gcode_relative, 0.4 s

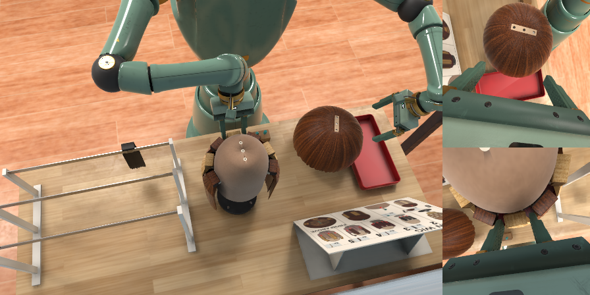R 454 -93 294, 36 0 -93, 0 -100 0, 48. L 479 364 235, -19 -46 -87, -93 38 0, 110. Base. Camera 920 -231 1205, -42 9 -90, 20 98 0

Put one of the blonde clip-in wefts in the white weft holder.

T1 G91 G1 X0.7 Y0.2 Z0.3 A0.0 B0.0 C0.0 S8.3
